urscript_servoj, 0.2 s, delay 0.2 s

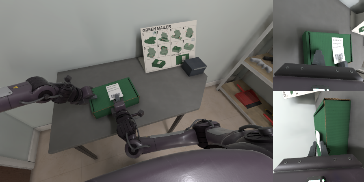R joints 23 23 -85 101 74 -38 -75, 510 -32 95, 97 2 -26, -26 -3 -97, 13. L joints 94 43 -118 100 -30 -5 -34, 559 88 91, 36 -43 -83, -6 -89 44, 0. Torso joints 747. Base. Head -17 53. Camera 126 -21 650, 58 -18 -80, -30 -96 0
servoj([0.4063, 0.3992, -1.4845, 1.7566, 1.2992, -0.6599, -1.3141]) # right
rq_move(225) # right
servoj([1.6333, 0.7513, -2.0655, 1.7462, -0.5187, -0.0842, -0.6007]) # left
rq_move(255) # left
set_torso([0.747])
set_base([0.000, 0.000, 0.0000])
set_head([-0.3009, 0.9198])

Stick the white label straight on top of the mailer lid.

servoj([0.2570, 0.4032, -1.4072, 1.9025, 1.3541, -0.5671, -1.4998]) # right
servoj([1.6278, 0.7444, -2.0690, 1.7346, -0.5208, -0.0828, -0.6012]) # left
rq_move(253) # left
set_base([0.000, 0.000, -0.0005])
